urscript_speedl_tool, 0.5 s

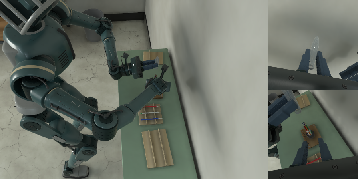R 115 995 809, 10 75 65, 99 2 -17, 28. L 102 950 910, 97 -24 8, 8 1 -100, 17. Base. Camera 1154, 0 79 62, 100 0 0

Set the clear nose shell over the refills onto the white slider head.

speedl(in_tool([0.000, 0.000, 0.000, 0.00, 0.00, 0.00]), a=5) # right
rq_move(191) # right
speedl(in_tool([-0.035, 0.037, -0.013, 0.00, 0.00, 0.00]), a=5) # left
rq_move(226) # left
set_base([0.000, 0.000, 0.000])
